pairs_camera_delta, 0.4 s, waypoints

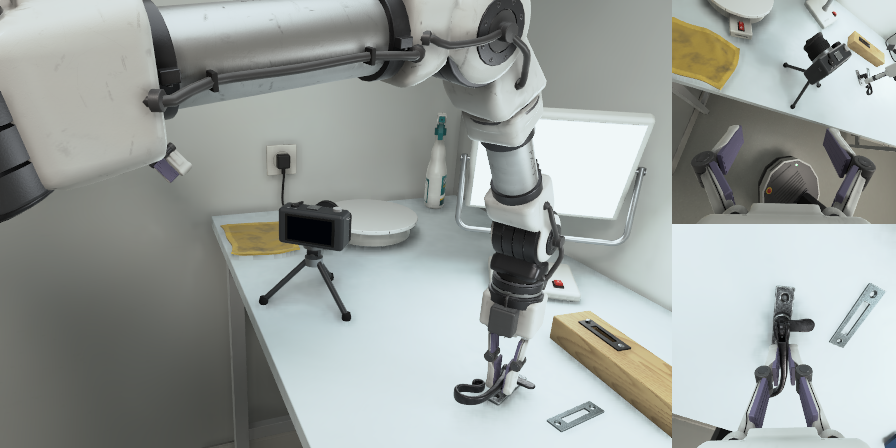R 231 214 758, -3 94 34, 81 22 -54, 10. L -282 -89 994, 66 69 31, 47 -5 -88, 96. Camera 495, 3 -94 -35

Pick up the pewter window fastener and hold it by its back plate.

R: position x=-4 y=-26 z=-7 rotation rx=+0.1 ry=+0.1 rz=-0.4 grip=-10 | L: position x=+17 y=+7 z=-9 rotation rx=+1.9 ry=+6.1 rz=-4.4 grip=-8
